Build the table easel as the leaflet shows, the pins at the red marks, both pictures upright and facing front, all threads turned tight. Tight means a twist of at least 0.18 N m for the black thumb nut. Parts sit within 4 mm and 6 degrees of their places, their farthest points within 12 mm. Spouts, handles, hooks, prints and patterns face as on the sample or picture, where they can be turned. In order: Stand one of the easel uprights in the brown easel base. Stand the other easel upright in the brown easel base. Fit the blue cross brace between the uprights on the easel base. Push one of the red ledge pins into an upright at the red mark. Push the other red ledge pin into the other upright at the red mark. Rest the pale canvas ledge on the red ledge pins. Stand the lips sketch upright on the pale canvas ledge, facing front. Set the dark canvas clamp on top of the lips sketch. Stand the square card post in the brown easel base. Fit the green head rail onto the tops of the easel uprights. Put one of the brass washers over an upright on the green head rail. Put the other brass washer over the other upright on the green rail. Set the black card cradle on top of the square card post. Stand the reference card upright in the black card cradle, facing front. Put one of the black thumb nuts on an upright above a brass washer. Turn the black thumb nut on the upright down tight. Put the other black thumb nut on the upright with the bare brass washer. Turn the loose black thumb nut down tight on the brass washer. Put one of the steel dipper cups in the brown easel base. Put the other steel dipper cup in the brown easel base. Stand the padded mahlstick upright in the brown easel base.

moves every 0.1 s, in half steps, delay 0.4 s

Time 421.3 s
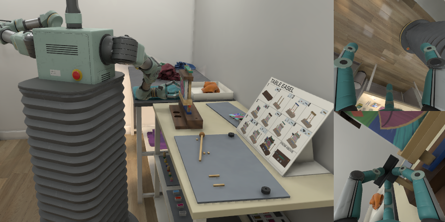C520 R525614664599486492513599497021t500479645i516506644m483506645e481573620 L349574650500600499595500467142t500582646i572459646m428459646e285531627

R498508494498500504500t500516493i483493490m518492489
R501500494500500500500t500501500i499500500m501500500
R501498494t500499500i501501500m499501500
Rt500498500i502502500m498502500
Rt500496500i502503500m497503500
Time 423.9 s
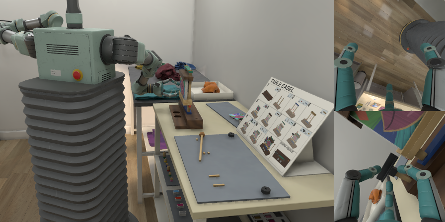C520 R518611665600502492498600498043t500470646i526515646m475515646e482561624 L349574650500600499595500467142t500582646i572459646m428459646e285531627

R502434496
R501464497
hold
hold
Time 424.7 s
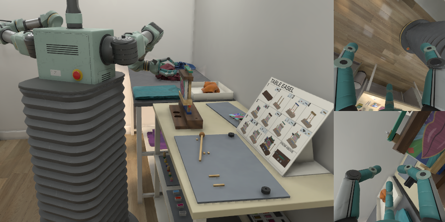C520 R514582665599510492490600499043t500470646i526515646m475515646e484529625 L349574650500600499595500467142t500582646i572459646m428459646e285531627

hold
hold
R502498499
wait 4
B506499500
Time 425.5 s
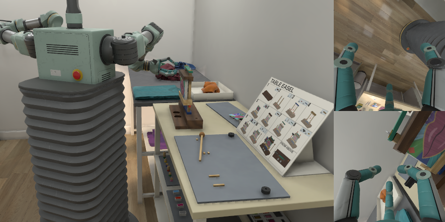C520 R514582665599509492490600499043t500470646i526515646m475515646e484529625 L349574650500600499595500467142t500582646i572459646m428459646e285531627

B516498500
B528496501
B538494501
B546492501
B550492501
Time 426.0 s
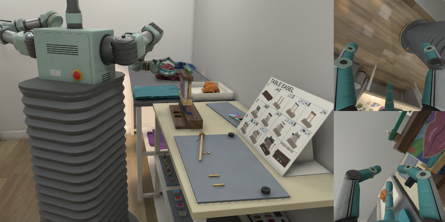C520 R514582665599509492491600499043t500470646i526515646m475515646e484529626 L349574650500600500595500467142t500582646i572459646m428459646e285531628

B550493501
B546493501
B540494501
B531495501
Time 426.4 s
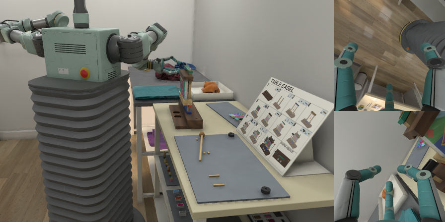C520 R521582678599509492490600499043t500470646i526515646m475515646e490530638 L355574663500600499595500468142t500582646i572459646m428459646e292531640

B519497500
B508499500
hold
hold
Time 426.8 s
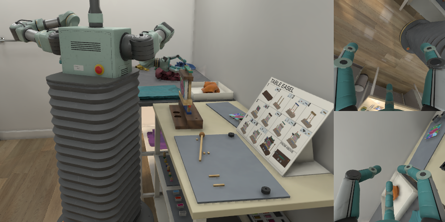C520 R529583696599510492490600499043t500470646i526515646m475515646e498528655 L364574680500600499595500468142t500582646i572459646m428459646e300531655

hold
hold
hold
hold
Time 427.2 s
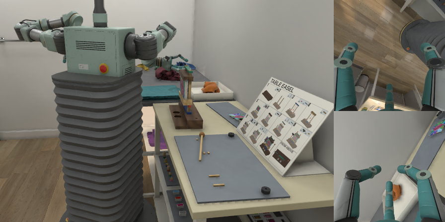C520 R532582700599509492490600499043t500470646i526515646m475515646e500528659 L366574684500600499595500468142t500582646i572459646m428459646e302531660

hold
hold
hold
hold
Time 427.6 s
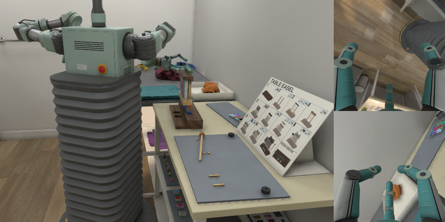C520 R531582700599510492490600499043t500470646i526515646m475515646e501529659 L366574684500600499595500468142t500582646i572459646m428459646e302531660

hold
hold
R516496488502500506500t500494500i505503500m494503500
R533496474504500514500t500485500i513507500m487508500
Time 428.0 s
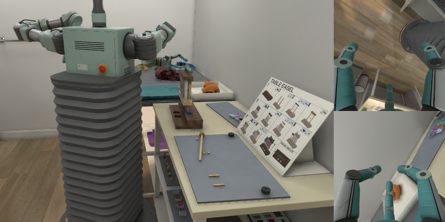C520 R531582699599509492490600499043t500470646i526515646m475515646e501529659 L366574683500600499595500468142t500582646i572459646m428459646e302531660

R567496448514502529500t500478500i519511500m481511500
R593502427528504544500t500482500i517510500m483510500e661462426
R616506407540510555500e698472393
R623514398546516561500e712494360
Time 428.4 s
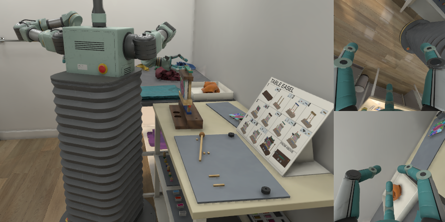C520 R531582699599510492490599499046t500469646i527515646m473515647e501529659 L366574684500600499595500468142t500582646i572459646m428459646e302531660

R624522393548522564500
R621530392548526564500
R619536389546530565500
R616542388544534565500
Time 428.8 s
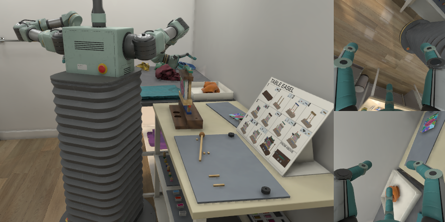C520 R544583690595530493471595511090t500447647i546526647m454526647e523522649 L366574684500600499595500468142t500582646i572459646m428459646e302531660

R615548387538538564500
R613552388534540564500
R612558389530542562500
R607560389527544561500
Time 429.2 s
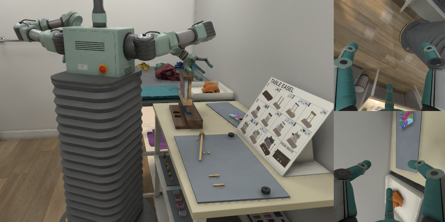C520 R563589673577564495443572540093t500446647i547527647m452527647e554526621 L366574683500600499595500468142t500582646i572459646m428459646e302531660

R602566388521544560500
R597570388518544558500
R592576392513542554500
R587578395509542548500
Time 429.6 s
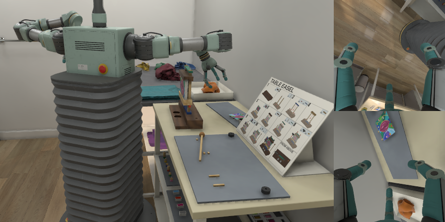C520 R580598655548587497435539566093t500446647i547527647m452527647e568536589 L366574683500600499595500468142t500582646i572459646m428459646e302531660

R574572408505536535500
R559562422504528521500
R540544444501518509500
R525530461
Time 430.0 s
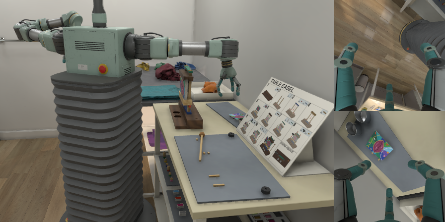C520 R595610637517599499446510584093t500446647i547527647m452527647e569541569 L366574683500600499595500468142t500582646i572459646m428459646e302531660

R510514479500506500500
hold
hold
R499496498
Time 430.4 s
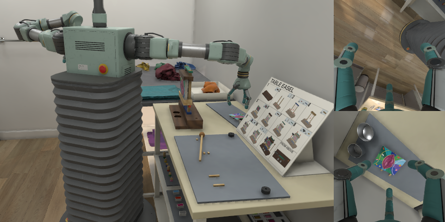C520 R606622623500600500461500592093t500446647i547527647m452527647e569544565 L366574683500600499595500468142t500582646i572459646m428459646e302531660

hold
hold
hold
hold
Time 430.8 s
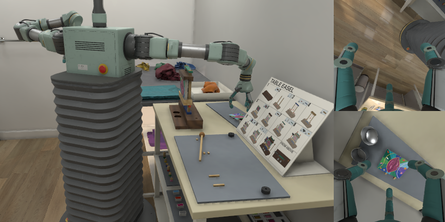C520 R607624620500600500463500593093t500446647i547527647m452527647e569545564 L366574683500600499595500468142t500582646i572459646m428459646e302531660

hold
R496496500
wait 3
R494514502
R489530505
R487546506500502500500
R489552505
R494548502
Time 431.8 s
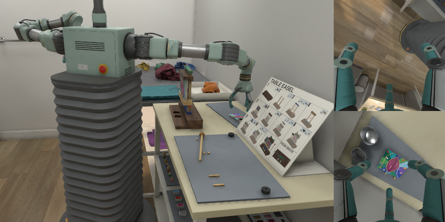C520 R607624621500600500463500593093t500446647i547527647m452527647e569545564 L366574683500600499595500468142t500582646i572459646m428459646e302531660

R497544499
R499536498500500500500
R497528499
R497518499
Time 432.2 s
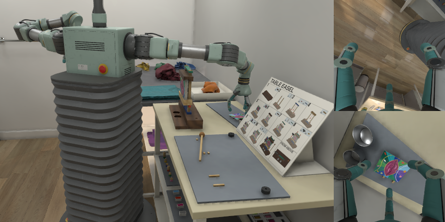C520 R606630622500600500464500593093t500446647i547527647m452527647e569546566 L366574683500600499595500468142t500582646i572459646m428459646e302531660

hold
hold
hold
hold
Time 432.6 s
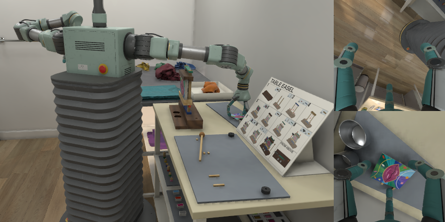C520 R606637622500600500464500593093t500446647i547527647m452527647e569549569 L366574683500600499595500468142t500582646i572459646m428459646e302531660

Rt500505500i496498500m504498500
hold
Rt500505500i496497500m504498500
Rt500504500i496497500m504497500
Ri496498500m504498500
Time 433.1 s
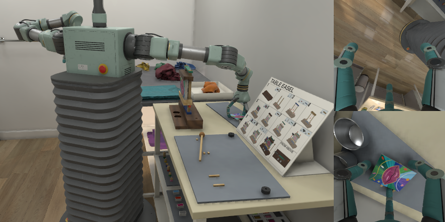C520 R605639622500600500464500593093t500446647i547527647m452527647e569549569 L366574683500600499595500468142t500582646i572459646m428459646e302531660

Rt500504499i493497499m507496499
Ri493497499
Rt500505499i491496499m509496499
Rt500505500
hold
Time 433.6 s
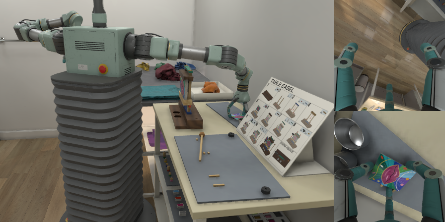C520 R605639622500600500464500593082t500452647i543524647m456525647e569549569 L366574683500600499595500468142t500582646i572459646m428459646e302531660

hold
R498486497t500504500 Lt500490501i492505501m509505501
R498470497t500503500i493497500m508497500 L499498498t500487501i489506501m512507501
R494440499m507498500 L506498498499500498500t500489500i490506500m511506500
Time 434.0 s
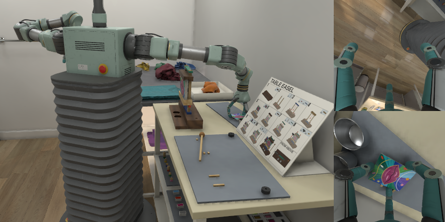C520 R605639622500600500464500593080t500454646i542524646m457524646e569549569 L366574683500600499595500468142t500582646i572459646m428459646e302531660

R487412506499500503500 L515498498500500496500t500493499i491505499m509505499
R459390521494498509500m508497499e503464498 L532500498497500492500t500495499i491505499m510505499
R428384539489494516500i492497499 L550500501497500488500t500495500i491505500m510506500
R400388559488488522500t500504499 L572502502495500482500t500494500i490506500m511506500
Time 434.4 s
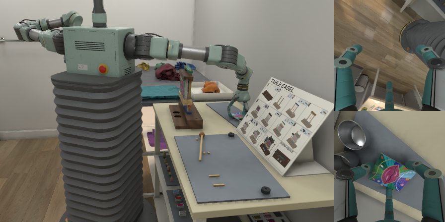C520 R605636622500600500464500593080t500454647i543524647m457524647e569549569 L366574683500600499595500468127t500571647i563464647m438465647e302531660

R388396574487482525500 L588504504493500478500t500493500i489506500m511507500
R382406582490478525500 L596504503493500474500t500492500i490506500m511506500
R378414587494476528500t500503500 L601502502492500472500t500491500i490506500m511506500
R377422590498476527500i493498499m507497499 L603502501490498469500t500491500i490506500m510506500
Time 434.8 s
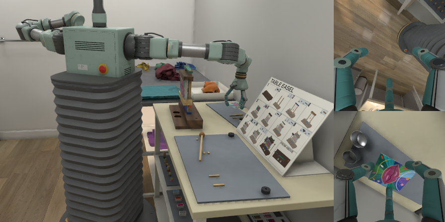C520 R599620625495600497463501593080t500454647i543524647m457524647e569544566 L372574683504600498595496468105t500564646i552470647m450471646e304531663

R374428592503476527500 L603502501491498468500t500491500i490506500m510506500
R372436593504474526500i492497499e485476588 L603504501490500466500t500490500i489506500m510506500
R369442593509474525500e482474587 L601504502490500466500t500488500i489506500m510506500
R366448592513472525500 L601504502489500464500t500488500i490506500m504502500
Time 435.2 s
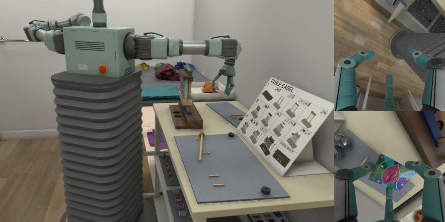C520 R580605639482598491452499588080t500454646i543524647m457524647e569540576 L388575684517598494593481468078t500553646i539477647m463479646e310533670

R363454590518474524500 L601504502489500464500t500488500i495503500m504502500
R359460587521474525500 L601504502489500464500t500488500i496502500m503502500
R356466582524474523500 L602504499490500466500t500497499i494503498m505503498
R353474574527472521500 L603504501490498466500t500488496i482510492m519511492
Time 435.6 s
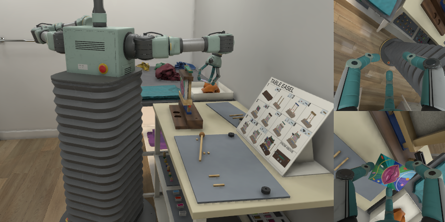C520 R559595655469595490441489580080t500454647i543524646m457524646e568536589 L406576684535593488588463470051t500540647i527485647m475486646e317537677

R349480568531472518500 L603504501490498466500t500498499i498501499m502501499e552542529
R342486558534472516500 L603504501491498468500t500488497i489506495m510506496e555548527
R338494546536472515500 L603504501491500468500t500502502i509495504m491495504e559548526
R336502529539474513500 L600504501492500469500
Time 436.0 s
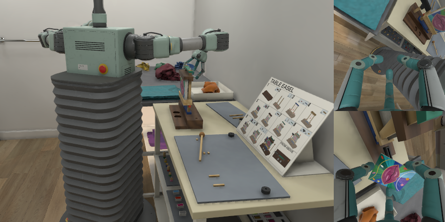C520 R536589670458591495432472568080t500454647i543524646m457524646e565534600 L423577684552584482579445473034t500529646i519489646m480488645e325544682

R338510513540474510500 L598504502492500472500
R354514498536478508500 L588502501494500475500
R375514487530482507500 L578500500494500480500
R409512484522488505500e491522515 L564502500496500483500
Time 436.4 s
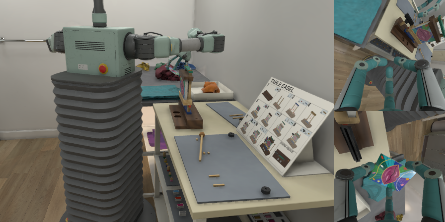C520 R511587680451587505425455549080t500454647i543524646m457524646e561537609 L441577684566572478568431477022t500522645i515491644m484491644e333551687

R438510485514492503500 L551500498497498488500
R467504490508496502500 L535500499
L522498498500498496500
L511500498
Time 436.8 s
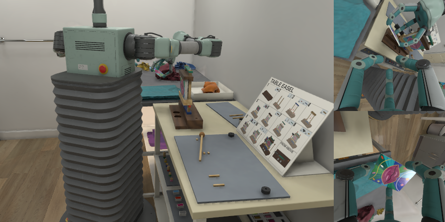C520 R488590681446583515423445530080t500454647i543524646m457524646e559543614 L455578685575562475559421480033t500525646i521488647m479488646e343558690

hold
Ri492498500m508498500
hold
L499496498
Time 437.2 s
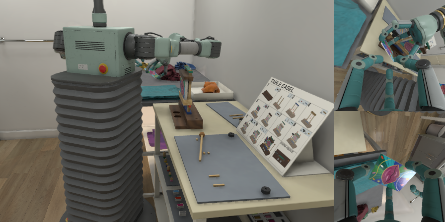C520 R482591680445582518422442526080t500454647i543524646m457524646e558545615 L461578685577558475555419482033t500525646i521488647m479488646e348562691

hold
Ri491497499m509497499
hold
hold
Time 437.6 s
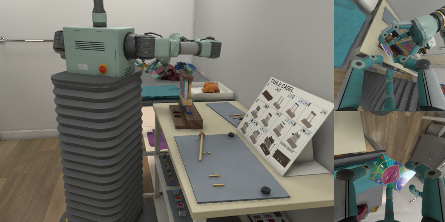C520 R482591680445582518422442526080t500454647i543524647m457524647e558545615 L462578685578558475555418482033t500525646i521488647m479488646e349562691

Ri492497499m508497499
hold
R500498496m508498499 L498500497
Ri492498499
L496500498
R499498498
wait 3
